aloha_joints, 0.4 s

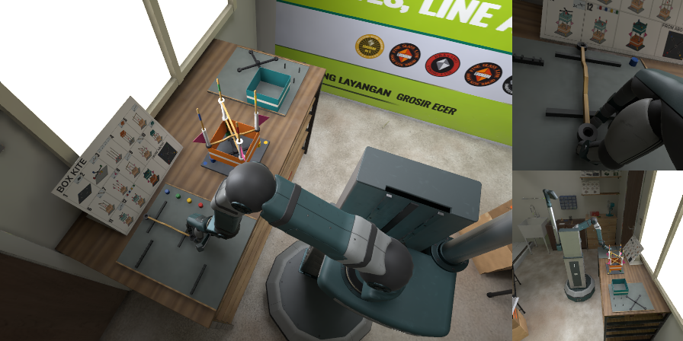R joints 89 57 114 -34 36, 106 -544 25, 36 -18 -91, -45 -89 0, 9, tips 15 29 124, 15 63 126, 6 43 74. Torso joints 698. Base. Camera 284 -181 1076, -43 -22 -88, -40 92 -3
[1.545, 0.999, 1.982, -0.592, 0.634, 0.10, 0.015, 0.029, 0.124, 0.015, 0.063, 0.126, 0.006, 0.043, 0.074, 0.698, 0.000, 0.000, 0.000]

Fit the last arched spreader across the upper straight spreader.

[1.547, 0.999, 1.982, -0.591, 0.633, 0.00, 0.017, 0.047, 0.119, 0.019, 0.043, 0.119, 0.006, 0.043, 0.071, 0.698, 0.000, 0.000, -0.001]
